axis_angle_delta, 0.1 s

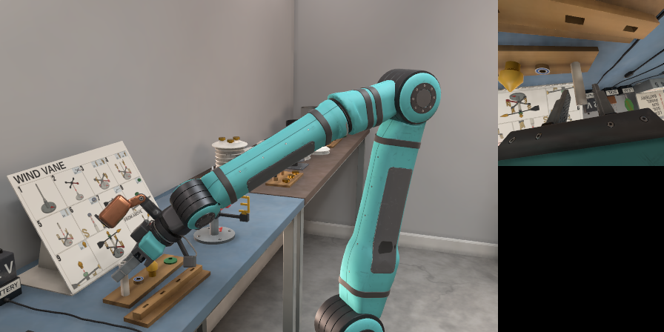R 464 361 868, 66 34 -67, -46 89 0, 42. Camera -247 1070 1340, 47 -85 -24, -88 -48 -1

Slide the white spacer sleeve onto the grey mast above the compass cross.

position: 0.0 0.0 0.0; gripper: 0.2
